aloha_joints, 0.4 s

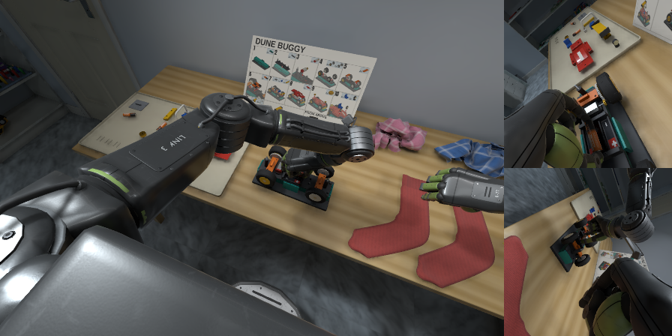R joints 39 68 -45 99 114 -55 -90, 474 -270 159, 43 17 -89, -7 99 16, 0, tips 21 44 80, 17 48 124, 6 43 75, -10 40 66, -22 39 60. L joints 76 -2 -101 64 67 -111 160, 489 46 73, 3 4 -100, 4 -100 -4, 29, tips 13 -18 124, 15 -79 125, 6 -45 63, -10 -43 56, -22 -42 51. Torso joints 448. Base. Head 22 55. Camera 89 25 626, 53 22 -82, 38 -93 0
[1.323, -0.031, -1.760, 1.111, 1.163, -1.934, 2.791, 0.30, 0.013, -0.018, 0.124, 0.015, -0.079, 0.125, 0.006, -0.045, 0.063, -0.010, -0.043, 0.056, -0.022, -0.042, 0.051, 0.689, 1.181, -0.784, 1.732, 1.988, -0.954, -1.574, 0.00, 0.021, 0.044, 0.080, 0.017, 0.048, 0.124, 0.006, 0.043, 0.075, -0.010, 0.040, 0.066, -0.022, 0.039, 0.060, 0.448, 0.000, 0.000, 0.000, 0.388, 0.955]

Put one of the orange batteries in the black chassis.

[1.315, -0.036, -1.766, 1.100, 1.161, -1.927, 2.787, 0.40, 0.013, -0.011, 0.124, 0.015, -0.084, 0.125, 0.006, -0.045, 0.063, -0.010, -0.043, 0.056, -0.022, -0.042, 0.051, 0.691, 1.180, -0.784, 1.731, 1.987, -0.955, -1.574, 0.00, 0.021, 0.045, 0.080, 0.017, 0.047, 0.125, 0.006, 0.044, 0.075, -0.010, 0.040, 0.066, -0.022, 0.039, 0.060, 0.448, 0.000, 0.000, 0.000, 0.388, 0.955]
